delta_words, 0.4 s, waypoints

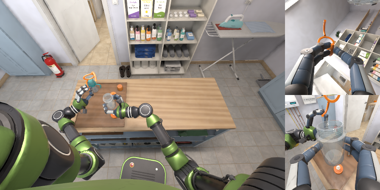R -195 625 352, -75 24 61, 64 2 77, 51, tips 0 -34 145, 12 33 146, -12 34 146. L -319 585 416, 55 -67 50, 52 74 43, 4, tips 0 9 145, 12 -11 147, -12 -12 146. Base. Camera 907, 0 84 54, 100 0 0

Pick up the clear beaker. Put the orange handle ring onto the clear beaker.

R left 9 up 9 near 7 ccw 2 close 15t500524494i500482496m500479495 L right 34 up 29 near 26 tipaway 31 ccw 2 tipleft 20 close 4t500489495i500510496m500508497 B500500500
